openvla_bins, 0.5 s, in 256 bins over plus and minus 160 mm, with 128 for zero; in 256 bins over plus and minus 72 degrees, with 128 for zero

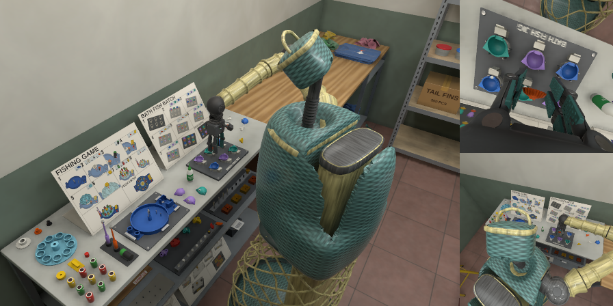R -68 -34 1749, -2 79 61, -52 52 -68, 47. Camera 1137, 3 -79 -61

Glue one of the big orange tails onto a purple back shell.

96 160 104 128 131 130 93
